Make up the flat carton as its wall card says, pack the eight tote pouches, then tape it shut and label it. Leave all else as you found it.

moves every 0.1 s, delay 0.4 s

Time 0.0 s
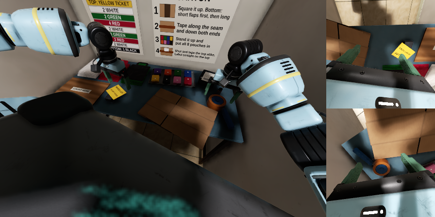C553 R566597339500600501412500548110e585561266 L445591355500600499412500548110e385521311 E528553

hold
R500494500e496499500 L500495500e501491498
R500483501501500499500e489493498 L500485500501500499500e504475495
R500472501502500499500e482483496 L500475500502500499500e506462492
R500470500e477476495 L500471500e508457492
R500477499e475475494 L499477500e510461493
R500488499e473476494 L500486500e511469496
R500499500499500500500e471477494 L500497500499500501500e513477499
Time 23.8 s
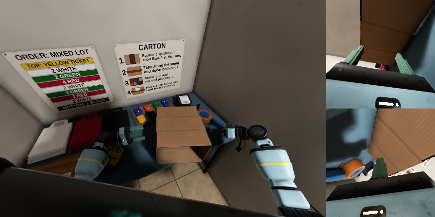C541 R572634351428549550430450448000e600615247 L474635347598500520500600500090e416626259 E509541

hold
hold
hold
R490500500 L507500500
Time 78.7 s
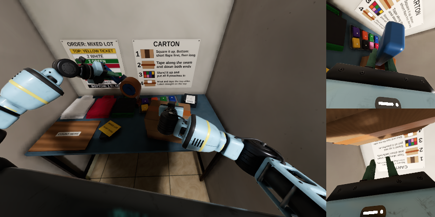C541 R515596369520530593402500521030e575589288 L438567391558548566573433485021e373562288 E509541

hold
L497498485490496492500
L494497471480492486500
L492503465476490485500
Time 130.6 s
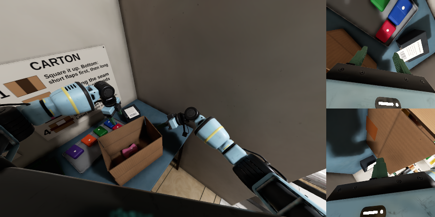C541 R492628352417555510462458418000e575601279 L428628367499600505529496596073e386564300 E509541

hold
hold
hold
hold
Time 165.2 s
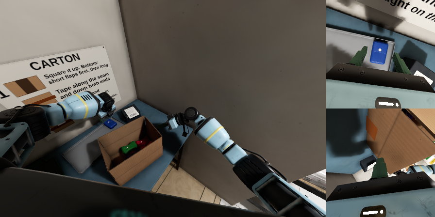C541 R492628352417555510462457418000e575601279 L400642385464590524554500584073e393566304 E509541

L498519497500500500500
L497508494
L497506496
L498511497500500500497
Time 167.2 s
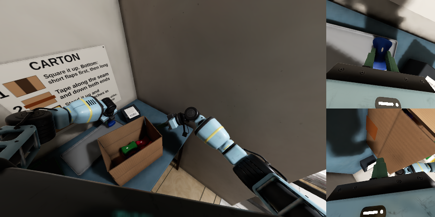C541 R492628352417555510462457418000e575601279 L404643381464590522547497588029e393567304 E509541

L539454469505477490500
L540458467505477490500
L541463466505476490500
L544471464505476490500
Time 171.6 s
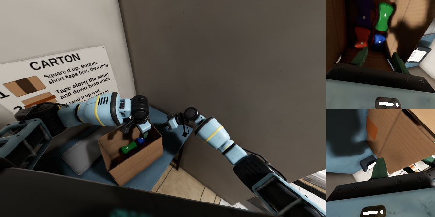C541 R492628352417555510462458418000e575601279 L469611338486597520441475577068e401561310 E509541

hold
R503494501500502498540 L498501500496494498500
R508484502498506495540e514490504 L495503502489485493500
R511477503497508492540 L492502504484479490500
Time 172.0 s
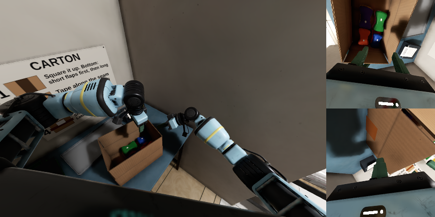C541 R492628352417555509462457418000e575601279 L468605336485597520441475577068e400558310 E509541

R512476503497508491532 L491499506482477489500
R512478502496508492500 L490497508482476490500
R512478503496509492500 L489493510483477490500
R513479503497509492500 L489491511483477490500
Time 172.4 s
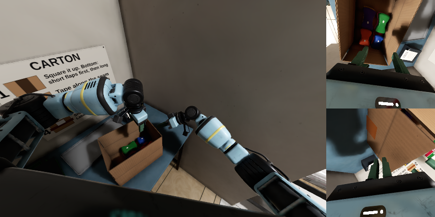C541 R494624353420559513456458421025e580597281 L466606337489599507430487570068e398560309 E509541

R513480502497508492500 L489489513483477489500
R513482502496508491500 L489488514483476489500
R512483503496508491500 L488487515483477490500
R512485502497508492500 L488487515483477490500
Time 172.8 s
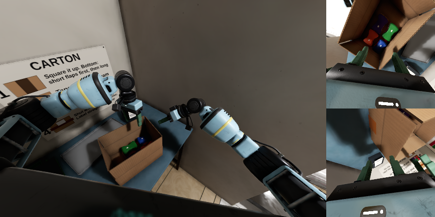C541 R500614354430569519441460430050e584591284 L462603340507598480410515542068e395562307 E509541

R513486502497508492500 L489487515483477490500
R513488502496509492500 L490489515483477490500
R513490502496509492500 L491490514482477489500e496502497
R513493502497508491500 L492493513482476489500
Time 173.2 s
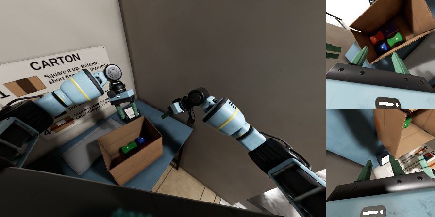C541 R506606355444579524427466441050e586584287 L457597347535585461407537497068e394563306 E509541

R513494501497508491500 L492494512483476490500
R512495501497508492500 L494498510483477490500
R512499501496508492500 L495502508483477489500
R513502502496509491500 L496508505483476489500
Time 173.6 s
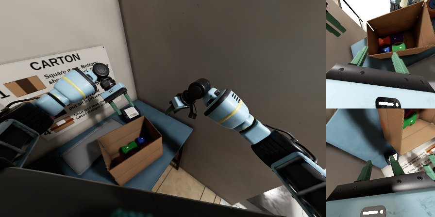C541 R511602356455586526417471452050e587578289 L453593353559568456419544461068e392564304 E509541

R513505502497509491500 L498512502483477490500
R513507501497508492500 L500518499483477490500
R514510500496508492500 L502524496483477489500
R511508500497507494500 L502521495487482492500
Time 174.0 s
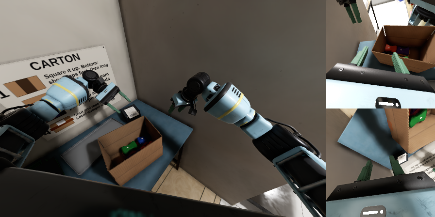C541 R516600356470592525409480463050e585574291 L451593357581547466446540426068e387570299 E509541

R505504500 L500511497494491496500
hold
R500501501500500499500 L501500500500500500500
hold
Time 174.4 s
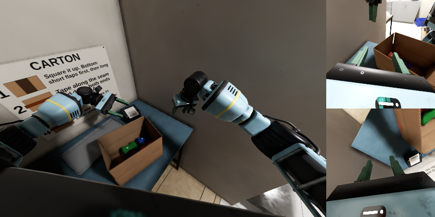C541 R522604356484596523403490476050e584572292 L451601356595527486480523405068e379578288 E509541

hold
B499498504
B497495514
B495489528
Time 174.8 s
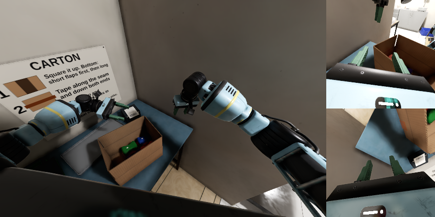C541 R522604357486596524403492478050e584572292 L451602356596525490485520403068e378578287 E509541

B493484542
B491479554
B490475564
B489472570
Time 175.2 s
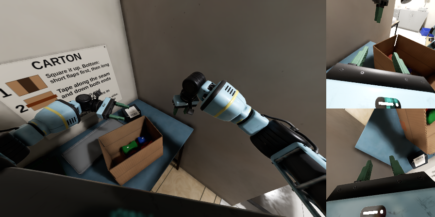C542 R522605357486596523403492478050e584572293 L451602356596525490484520403068e378578284 E509541

B489471574
B489471574
B489473570
B490475563
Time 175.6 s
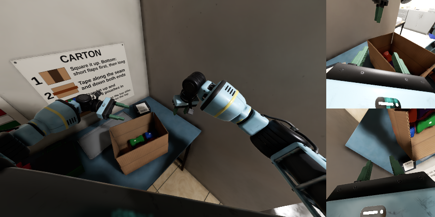C541 R522604357486596523403492478050e584572294 L451602356596525490484520403068e378578283 E509541

R500500500 B491479555
B493484543
B495489529
B498494514
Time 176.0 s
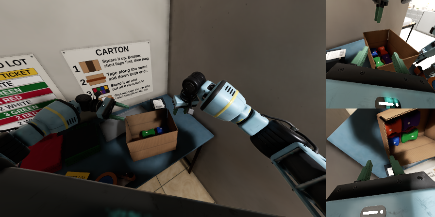C541 R522604357486596523403492478050e583572294 L451602356596525490484520403068e378578284 E509541

hold
hold
hold
hold
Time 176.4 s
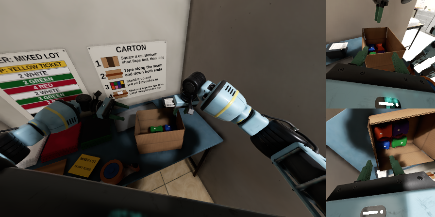C541 R522604357486596524403492478050e584572293 L451602356596525490484520403068e378578287 E509541

hold
hold
hold
R504506501499503497500 L502514495494492497500e495512486
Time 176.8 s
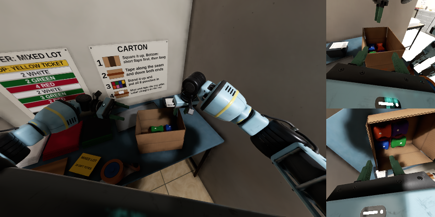C541 R523604356486596523403492478050e584572292 L451602356596525490484520403068e378578287 E509541

R507512502498505495500 L505529489489484493500e490525471
R508517501497506494500 L506540483486481492500e491533462
R508516501498505494500 L506539483487483492500e496533463
R505509501499503496500 L504524489493489495500e499521475
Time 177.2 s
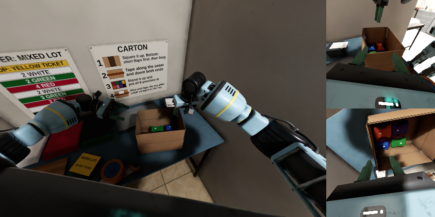C541 R523605357487596523403492478050e584572292 L451602356596525491486520403068e377580285 E509541

R502504500 L502510496
hold
L500501500499500500500
hold
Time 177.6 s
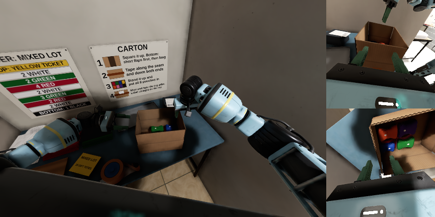C541 R526611357497598521401500486050e582573293 L454618349598514512512501401068e375592271 E509541

R500500500
R500502501
R500513504500501500500
R500525507
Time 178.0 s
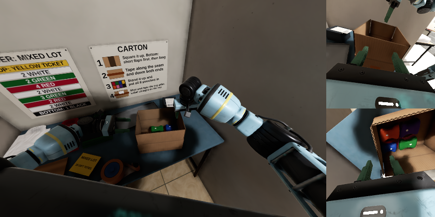C541 R526611357497598520401500486050e582573293 L454619349598514513514500401068e375592271 E509541

R500531508
R500529508
R500518504
R499506501
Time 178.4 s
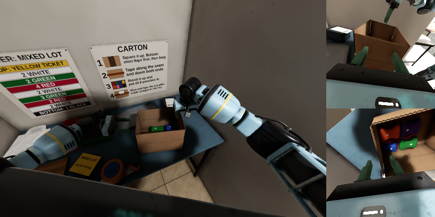C541 R526615358498598520401500487050e580575293 L454619349598514513513500401068e375592271 E509541

hold
R500500500500500500460
R501500500500500500460
R501500500500501500460
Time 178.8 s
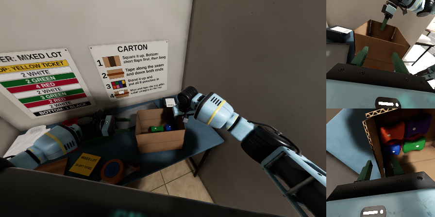C541 R526625361498598520401500487050e578578292 L454619349598514513513500401068e375592271 E509541

R500500500500500500466
hold
hold
L503500500
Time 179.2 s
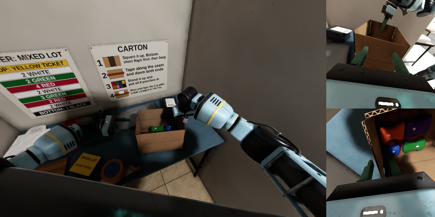C541 R526625361498598520401500488019e578578292 L454619349598514513513500401068e375592271 E509541

L515500502e508510502
L528501504e515515506
L534501505
L534501505501501500500
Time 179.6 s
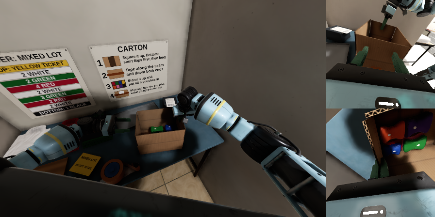C541 R526625361498598520401500487002e578578292 L454619349598514513513500401068e375593271 E509541

L531507505
R498500499500500501500 L531514505
R497500499500500502500 L529520504
L527524503
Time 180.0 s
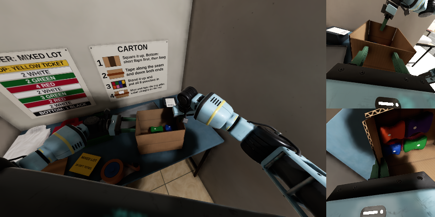C541 R527625361498598520401501487002e578578292 L466619351598514513513500401068e382598274 E509541

L524527503
R497500500500500502528 L520528502
R495499499 L511520501
R494498497 L503509500
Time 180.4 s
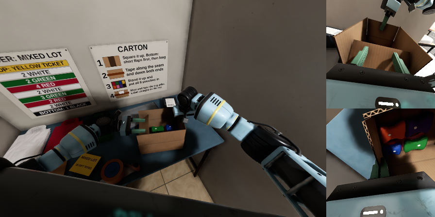C541 R527625361499598521401502488002e578578292 L477625352598514512512500401068e390604278 E509541

R493497495
R491498495500500500530 L499502500
R484498496
R477498497500500500540
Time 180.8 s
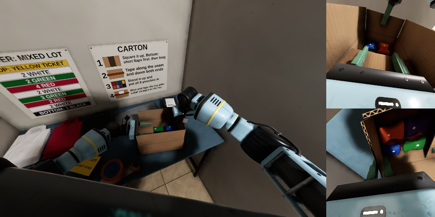C541 R525625361497598520401500487029e578578292 L484634353598513512512500401068e397608279 E509541

R473499497500500500531
R472500496500500500536
R470502496
R469505496
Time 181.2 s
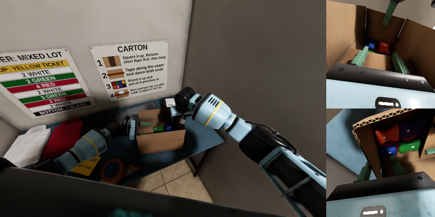C541 R518624358497598521401500487073e574578293 L484634353598514512512500401068e396607279 E509541

R469509496
R470512496e478500500
R473516496
R478521497
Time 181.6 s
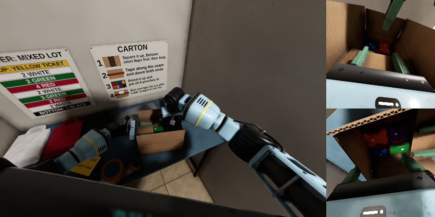C541 R509624357498598520401500488110e565578294 L484634353598514512513500401068e396607279 E509541

R485526497500500501500
R491527498 L498501500
R495519499 L482497498
L462493496
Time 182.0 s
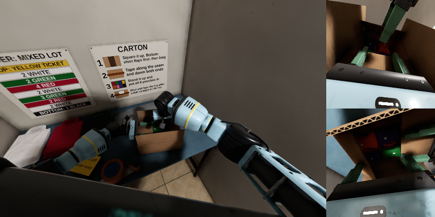C541 R498630356498598521401501488110e556579293 L484634353598514512512500401068e396607279 E509541

L451490495e471486487
L451491497500500500476
L458490505
L467487515500500501500
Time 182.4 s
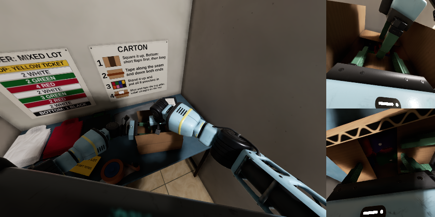C541 R494638355498598521401500488110e552582292 L479633352598514512512500401068e391606277 E509541

L479484529499500503500
L489481539499500504500
L498481540500500503500
L504484535500500503500
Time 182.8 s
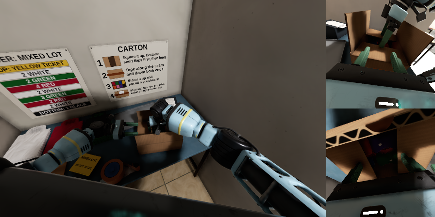C541 R494638355498598521401500488110e553582292 L460629353598515513513500401045e384600275 E509541

L514490524
L523496513
L529500506
L528499505
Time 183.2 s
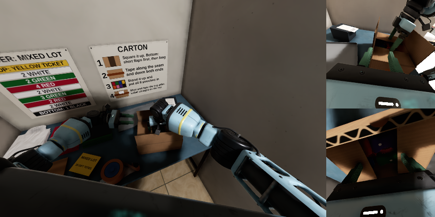C541 R494638355497598521401500488110e553582292 L456622368597519512512500401044e391595288 E509541

L518500503
hold
hold
L500501500500500500460
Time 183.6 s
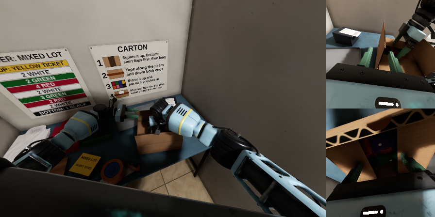C541 R494638355497598521401500488110e553582292 L466619373597520512512500401044e397595292 E509541

L500501500500500500460
L500501500500500500460
hold
hold
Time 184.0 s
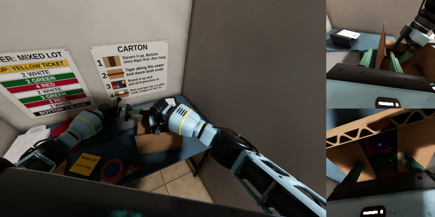C541 R494638355497598521401500488110e553582292 L469619374597520512513501401044e398596293 E509541

L499500501
hold
hold
L500500498505499501500e494498497
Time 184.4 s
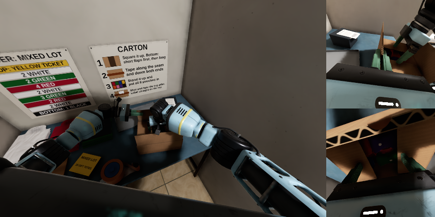C541 R494638355497598521401500488109e553582292 L469620374597520512512500401002e398596293 E509541

L500501496510499502500
L500501494512500502500
L500501494512500502500
L500502494512500502500
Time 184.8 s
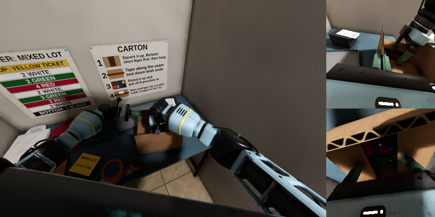C541 R494638355497598521401500488109e553582292 L469620373597520512512503401002e397595292 E509541

L501502494512500502500
L501502494512500502500
L501503494512500502500
L501503494513500502500
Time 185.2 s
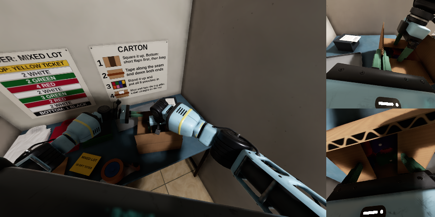C541 R494638356497598521401500487109e552582292 L470620371597520516512520403002e394597289 E509541

L501504494513500503500
L501504494512500502500
R501499499 L501504494512500502500
R501480499 L501505494512500503500
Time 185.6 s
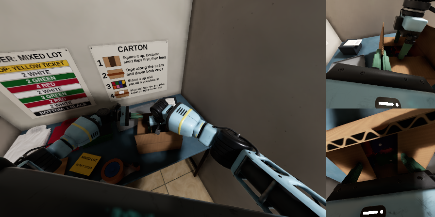C541 R494638356497598521401500487109e553582292 L470621368596519520512536408002e392600285 E509541

R500459497501500500460 L501505495512500503500
R497450491505500501460 L501506495512500503500
R495451484509500501460e521490506 L501506494513500503500
R494456477512500501460e522493504 L501507495513500503500
